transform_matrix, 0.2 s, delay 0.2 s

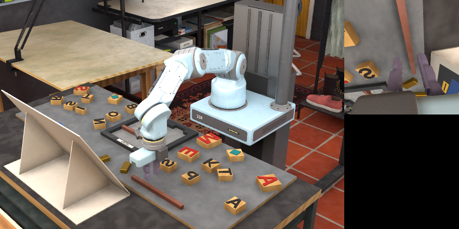R 720 258 74, 0 0 -100, 100 0 0, 25. Base. Camera 1501 1130 855, -62 -64 -45, -71 70 -1
matrix: 0.004 1.000 0.000 0.720 1.000 -0.004 0.002 0.258 0.002 0.000 -1.000 0.074; gripper: 0.025
base: 0.000 0.000 0.000

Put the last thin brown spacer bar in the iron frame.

matrix: 0.005 1.000 0.000 0.723 1.000 -0.005 0.002 0.257 0.002 0.000 -1.000 0.059
